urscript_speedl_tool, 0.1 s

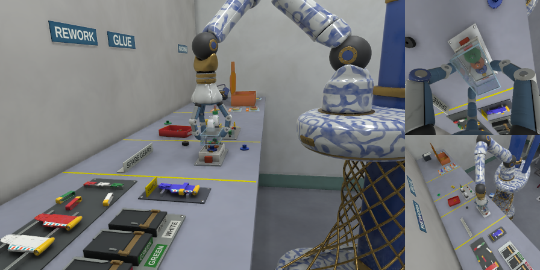R 7 203 827, -1 100 0, 31 0 -95, 65, tips 0 -39 144, 39 22 145, -33 17 145. Base. Camera 282, -1 25 97, 100 4 0

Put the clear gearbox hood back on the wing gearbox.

speedl(in_tool([-0.010, -0.003, 0.033, 0.00, 0.00, 0.00]), a=5)
rq_move(166)
set_thumb([0.000, 0.000, 0.000])
set_index([0.000, 0.000, 0.000])
set_middle([0.000, 0.000, 0.000])
set_base([0.000, 0.000, 0.00])
